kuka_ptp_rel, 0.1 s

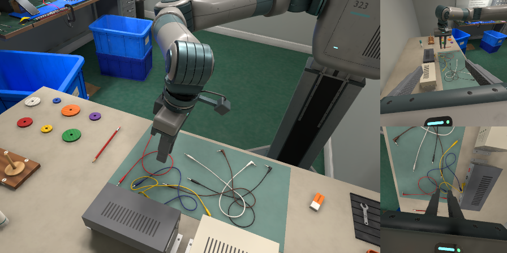R joints 77 44 -71 85 -109 104 -59, 685 -371 163, 2 -17 -99, 99 11 0, 22. L joints 57 14 -13 82 -91 99 -37, 690 47 343, -3 -91 -42, -99 -2 11, 128. Torso joints 723. Camera 1031 -165 629, -68 -29 -68, -45 89 8

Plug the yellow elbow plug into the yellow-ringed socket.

END
